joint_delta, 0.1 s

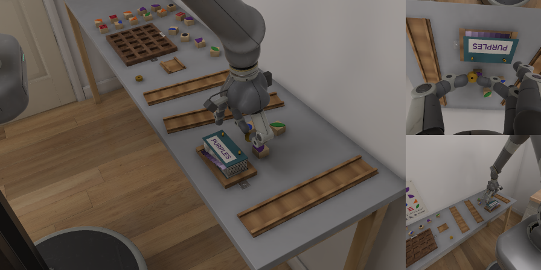R joints 34 47 16 97 -28 40 -116, 617 -209 100, 8 0 -100, -12 99 -1, 16, tips 0 -23 159, 30 95 176, 0 17 161, -30 98 175. Torso joints 886. Camera 297 -844 723, 23 72 -66, 93 -36 -7

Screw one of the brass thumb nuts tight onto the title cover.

R518490499539502473501485t500516491i500500500m500477487r500496502
